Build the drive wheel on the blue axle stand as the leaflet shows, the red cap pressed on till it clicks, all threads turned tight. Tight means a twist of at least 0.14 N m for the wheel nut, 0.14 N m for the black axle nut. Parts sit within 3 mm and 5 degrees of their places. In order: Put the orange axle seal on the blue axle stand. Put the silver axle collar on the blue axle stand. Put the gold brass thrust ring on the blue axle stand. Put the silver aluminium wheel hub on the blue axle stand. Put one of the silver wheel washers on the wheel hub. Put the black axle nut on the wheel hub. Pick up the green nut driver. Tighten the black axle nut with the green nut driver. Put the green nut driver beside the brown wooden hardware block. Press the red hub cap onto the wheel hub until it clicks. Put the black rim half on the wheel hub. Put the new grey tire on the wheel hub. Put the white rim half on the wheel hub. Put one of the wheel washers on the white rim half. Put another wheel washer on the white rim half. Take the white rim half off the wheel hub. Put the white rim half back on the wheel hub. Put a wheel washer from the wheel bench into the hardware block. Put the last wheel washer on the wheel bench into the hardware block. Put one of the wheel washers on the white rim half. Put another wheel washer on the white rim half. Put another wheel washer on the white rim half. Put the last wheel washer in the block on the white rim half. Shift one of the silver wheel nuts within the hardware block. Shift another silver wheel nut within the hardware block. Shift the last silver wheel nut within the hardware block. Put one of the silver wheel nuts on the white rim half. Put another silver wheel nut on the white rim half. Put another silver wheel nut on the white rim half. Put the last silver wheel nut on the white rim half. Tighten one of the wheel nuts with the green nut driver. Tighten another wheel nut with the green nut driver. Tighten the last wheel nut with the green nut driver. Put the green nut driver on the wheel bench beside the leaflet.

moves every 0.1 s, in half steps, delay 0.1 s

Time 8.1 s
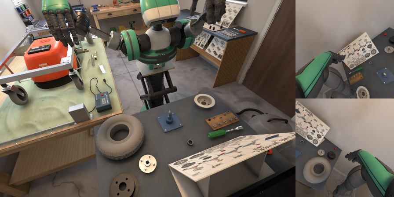C543 R431536375501600500534500406096t515488623i521606624m504606625r487607622l472604602e403545454 L545533392501600501465500594096t515512623i521394624m504394625r487393622l472396602e580542458

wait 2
B502500496
B507500483
B515501464
B521501450
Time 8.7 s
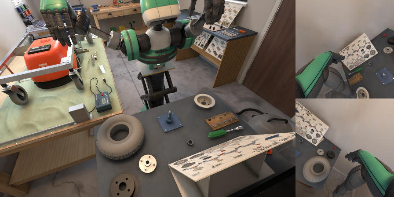C543 R428536376500600500531500405096t515488623i521606624m504606625r487607622l472604602e402545455 L543532390501600500468500595096t515512623i521394624m504394625r487393622l472396602e580542456

B522501448
B519500456
B511500473
hold
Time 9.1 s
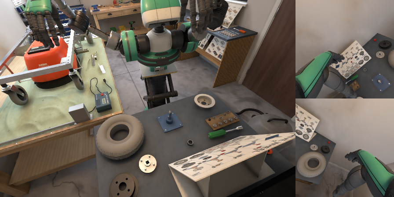C543 R414537378501600501518501402096t515488623i521606624m504606625r487607622l472604602e399545462 L530533376501600501482499598096t515512623i521394624m504394625r487393622l472396602e575542438

hold
hold
hold
hold
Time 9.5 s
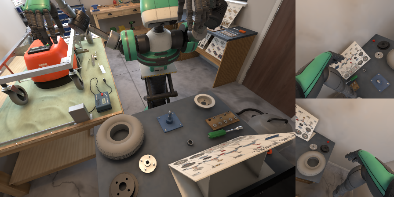C543 R413536381501600500518500402096t515488623i521606624m504606625r487607622l472604602e399545463 L529532378501600500482500598096t515512623i521394624m504394625r487393622l472396602e574542437

hold
hold
hold
hold
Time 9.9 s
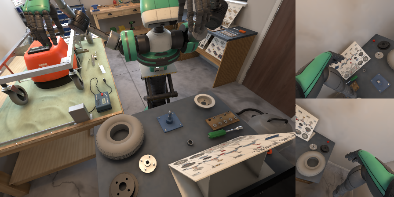C543 R413536379501600500518500402096t515488623i521606624m504606625r487607622l472604602e399545463 L529533377501600501482500598096t515512623i521394624m504394625r487393622l472396602e574542436

hold
R500502498 L500502498
R501510496e500512494 L501512496e501510496
R501526496e499532487 L501528494e504524493
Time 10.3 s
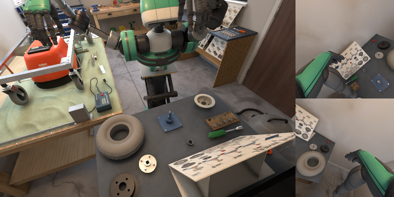C543 R413536380501600500518500402096t515488623i521606624m504606625r487607622l472604602e399545463 L529533377501600500482500598096t515512623i521394624m504394625r487393622l472396602e574542436

R501544494502500500500e498552483 L501544494502500500500e508540492
R501556494e494562484 L501554494e513546489
R501556496e493564486 L501554496e517546490
R500548500e495558486 L500550500e515542491
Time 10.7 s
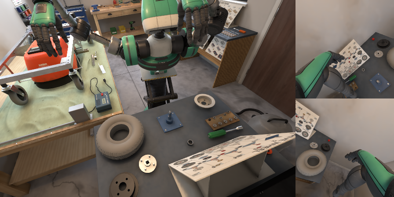C543 R413547378500600501518501402096t515488623i521606624m504606625r487607622l472604602e398554460 L529543376501600501482499598096t515512623i521394624m504394625r487393622l472396602e576550434

R500540502e501552488 L501540504e508538494
R499540504e501554488 L501540504e507538496
R499542504e501556486 L499540504e507538496
R499534506e503550486 L499532506e502534499
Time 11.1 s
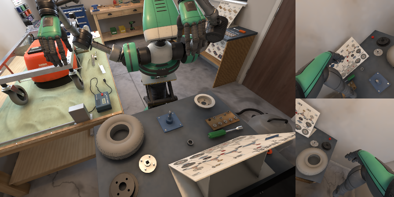C543 R413556379500600501518501402096t515488623i521606624m504606625r487607622l472604602e397567458 L529553376501600501482499598096t515512623i521394624m504394625r487393622l472396602e579559433

R498516508e509536490 L498514508498500500500e495524503
R500500508498500500500e507514496 L500500510
hold
L499496504
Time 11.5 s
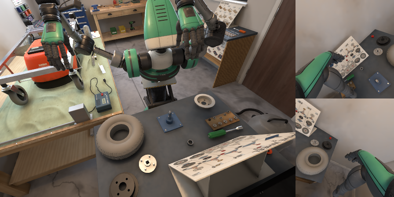C543 R413559379501600500518500402096t515488623i521606624m504606625r487607622l472604602e398574455 L529555377501600500482500598096t515512623i521394624m504394625r487393622l472396602e579564433

hold
R499504498
hold
R494504499
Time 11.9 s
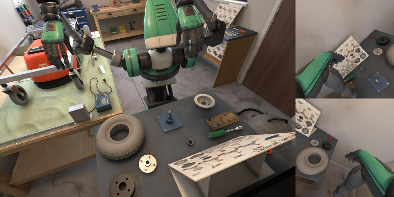C543 R413559380501600500518500402096t515488623i521606624m504606625r487607622l472604602e398574456 L529555377501600500482500598096t515512623i521394624m504394625r487393622l472396602e579563433

R485506500500502498500
R473512500500502494500e490512506
R462520497500504492500e485518511
R452530494500504490500e481526510
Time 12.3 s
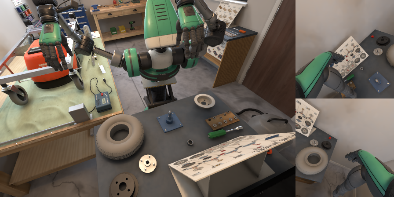C543 R409561380503600500517499401096t515488623i521606624m504606625r487607622l472604602e397576456 L529555377501600500482500598096t515512623i521394624m504394625r487393622l472396602e579563433

R446538493499504487500e479534509
R440546491500504485500e478542507
R439556487500504485500e478546505
R440566483500502484500e477550502
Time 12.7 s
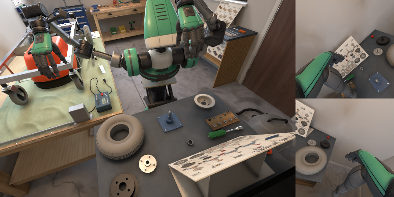C543 R398569378513599499513497401096t515488623i521606624m504606625r487607622l472604602e393582458 L529555377501600500482500598096t515512623i521394624m504394625r487393622l472396602e579563433

R446576476500500482500e478556497
R456582470500496482500e482558491
R468592461502494484500e486560482
R485596453502492484500e489562477
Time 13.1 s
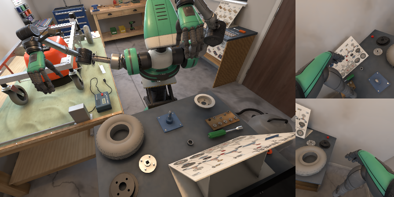C543 R389585374526597499514495401096t515488623i521606624m504606625r487607622l472604602e388594458 L529555377501600500482500598096t515512623i521394624m504394625r487393622l472396602e579563433

R503596445502488484500e494562466
R523594440501484486500e499556456
R542590432500480490500e506550452
R561582429500478494500e511544447
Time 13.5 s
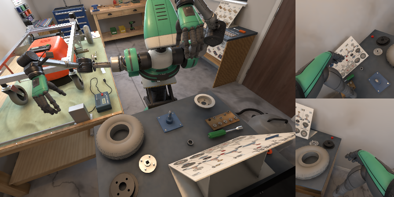C543 R391605362536593503523494403096t515488623i521606624m504606625r487607622l472604602e386606451 L529555377501600500482500598096t515512623i521394624m504394625r487393622l472396602e579563433

R576572428499476496500e516538442
R588558429496476499500e521526441
R597544434495474503500e525510440
R604534439494474507500e529502443
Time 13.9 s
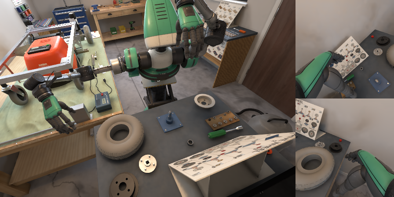C543 R406619346537592508540492409096t515488623i521606624m504606625r487607622l472604602e390614439 L529556377501600500482500598096t515512623i521394624m504394625r487393622l472396602e579563433

R605522444493474511500e532492446
R600514453492474515500e534482447
R593506459490476516500e534480453
R585498466489478518500e533474459
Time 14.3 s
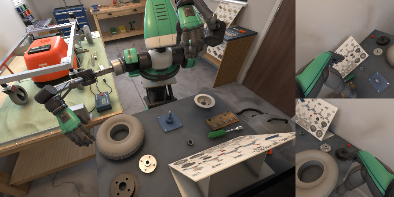C543 R427623334527596510558492419096t515488623i521606624m504606625r487607622l472604602e396613426 L529555377501600500482500598096t515512623i521394624m504394625r487393622l472396602e579563433

R576494469489482518500e531468467
R564492475489484518500e527466474
R555488479489486518500e526466480
R545490486490488516500e521474483
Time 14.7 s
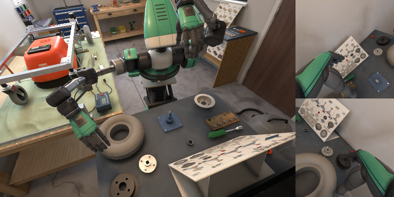C543 R441622327513599506569496428096t515488623i521606624m504606625r487607622l472604602e402606418 L529556377501600500482500598096t515512623i521394624m504394625r487393622l472396602e579563433

R536486488490490514500e520478484
R527492492493494513500e517480490 Le502498500
R518490492494496509500e510482494
R511496497497496505500e505490495
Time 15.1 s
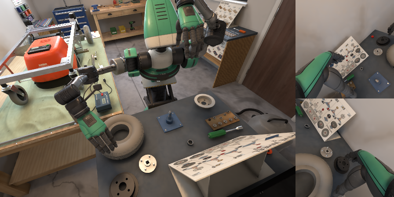C543 R448620325502600501573499432096t515488623i521606624m504606625r487607622l472604602e406601415 L529555377501600500482500598096t515512623i521394624m504394625r487393622l472396602e579563433

R505496497e505494495
R502498499500500502500e502496499
Re502500500
hold
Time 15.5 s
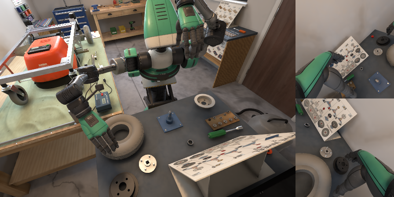C543 R448619324500600500574500433096t515488623i521606624m504606625r487607622l472604602e408599414 L529555377501600500482500598096t515512623i521394624m504394625r487393622l472396602e579563433

hold
hold
Li499500500m500513500r500505501
Li497500500m500539491r500528499l501515506
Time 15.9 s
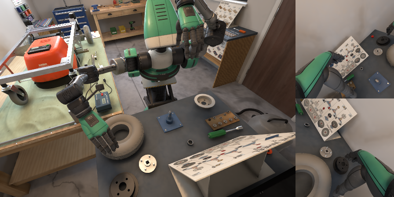C543 R449619324500600500574500433096t515488623i521606624m504606625r487607622l472604602e408599414 L529555377501600500482500598096t515512623i521394624m504394625r487393622l472396602e579563433

Li495500500m501556468r501560477l505546502
Li495500500m502545454r502558452l507563477
Lm502521461r505532448l506546454
Lm501505480r502506469l504517459
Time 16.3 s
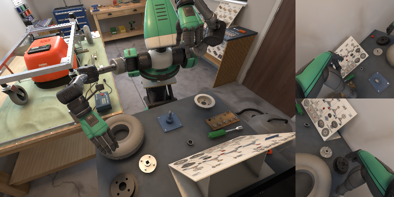C543 R448619324500600500574500433096t515488623i521606624m504606625r487607622l472604602e408599414 L529555377501600500482500598072t515512623i516395624m505455586r490459586l477455593e579563433

Lr500500489l501500481
Ll500498495
Lr500500499l500499497
hold
hold
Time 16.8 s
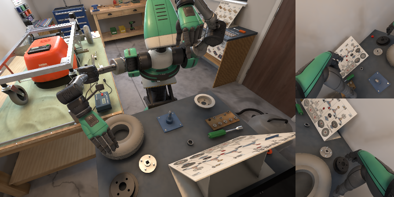C543 R448620324500600500574500433096t515488623i521606624m504606625r487607622l472604602e408599414 L529555377501600500482500598072t515512623i515395624m506456575r490460566l478461561e579563433

L521512499500500502500t500497501i500509502e529502507
L546524497499500504500t500491502i500514502e562504517
L575538496499500506500t500489501i500516497e591510531
L590548496498500508500t500488500i500512492e601522533
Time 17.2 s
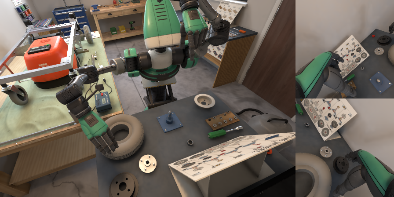C543 R448620324500600500574500433096t515488623i521606624m504606625r487607622l472604602e408600414 L535559376499600500482500598060t515506625i515406626m506456575r490460566l478461560e585564434

L598556494498500508500t500491497i500511485e602540530
L599556492498500508500t500491492i500505491e594550528
L599556492498500508500t500488484i500503492e586554528
L598556494498500508500t501489491i500501500e579556532
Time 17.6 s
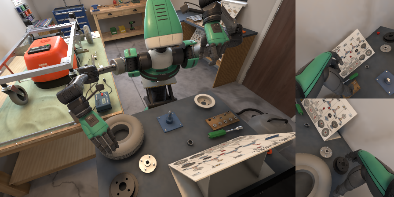C543 R449620324500600500574500433096t515488623i521606624m504606625r487607622l472604602e408600414 L554571374494600499482500598039t516492619i515420612m506456575r490460566l478461560e606571440

L598554494499500506500t500490501i502511495m500500497r500500498l501500498e571558536
L599556492499500506500t500501499i501501497m500500499r499500500l501500500e563556538
L599556492498500508500t499500498i500500501e556554541
L598556494498500508500t499502493i499495500m500500502r500500501l500500501e551556544
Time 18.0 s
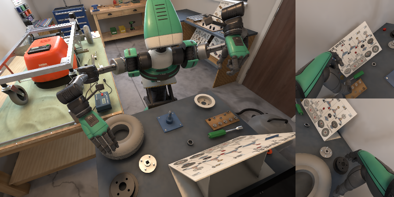C543 R449619324500600500574500433096t515488623i521606624m504606625r487607622l472604602e408599414 L575583371489599498482500598028t516484613i516425608m506456573r490460566l479461559e621583446

L598556494498500508500t500500495m500500501e543556542
L599556492499500506500i500499498
L599558492499500506500
L597556489498500508500
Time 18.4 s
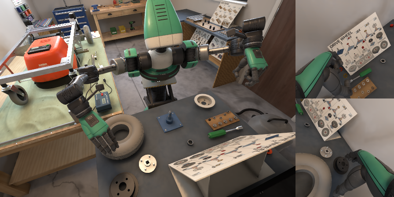C543 R449620324500600500574500433096t515488623i521606624m504606625r487607622l472604602e408600414 L595595369483599497483500598030t516484607i516422608m506456574r490460566l479461560e631594455

L596558481498500508500
L590558469498500508500
L584558453498500508500
L575558440498500508500
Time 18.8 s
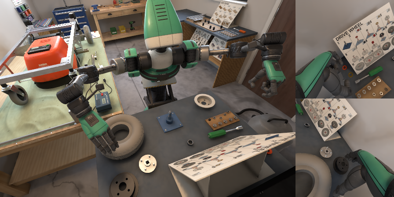C543 R449619324500600500574500433096t515488623i521606624m504606625r487607622l472604602e408600414 L614607363477597496483500599030t516484607i516422608m506456574r490460566l479461560e635602460

L562554427498498508500e487506460
L552552416498498508500
L542546407496500507500
L534546403496500507500
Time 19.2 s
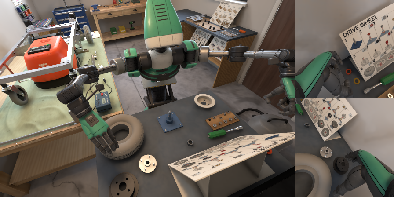C543 R449619324500600500574500433096t515488623i521606624m504606625r487607622l472604602e408600414 L626618347471596496483499599030t516484607i516422608m506456574r490460566l479461560e632604452

L529546410497500505500
L526548422499498504500
L516552442497498503500
L509558465
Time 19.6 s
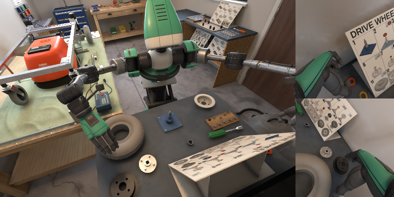C543 R449620324500600500574500433096t515488623i521606624m504606625r487607622l472604602e408600414 L631628329466594495483499599030t516484607i516422608m506456574r490460566l479461560e620605434

L504560484
L501556494
L500554498
L498554500
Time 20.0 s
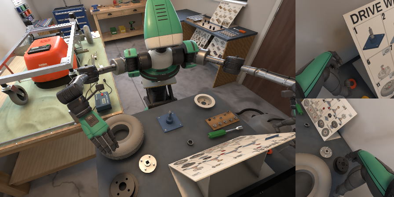C543 R449619324500600500574500433096t515488623i521606624m504606625r487607622l472604602e408600414 L632640326466594494483500599030t516484607i516422608m506456574r490460566l479461560e617610430

L500556502e512520509
L500556500
L500550500
L500548500
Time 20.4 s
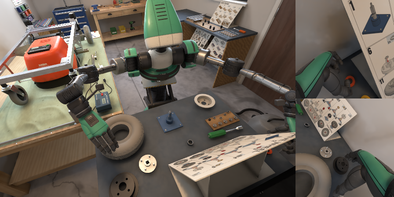C543 R449619324500600500574500433096t515488623i521606624m504606625r487607622l472604602e408599414 L632652326466594494483500599030t516484607i516422608m506456574r490460566l479461560e619615432

L500530500
L500514500
hold
L500498502
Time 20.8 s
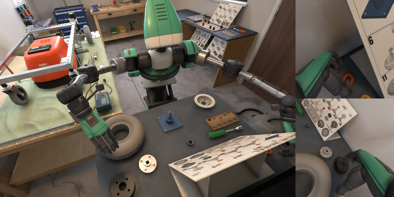C543 R449620324500600500574500433096t515488623i521606624m504606625r487607622l472604602e408599414 L632658326466594494483500599030t516484607i516422608m506456574r490460566l479461560e619618432

hold
hold
L501512504
L503532511
L505546514
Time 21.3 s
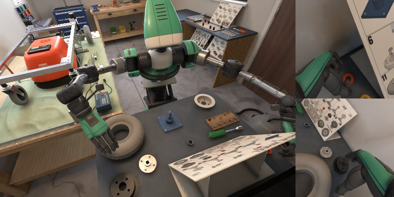C543 R448619324500600500574500433096t515488623i521606624m504606625r487607622l472604602e408599414 L632658326466594494483500599030t516484607i516422608m506456574r490460566l479461560e620618433

L504550509
L501544504
L500534502
L500518500
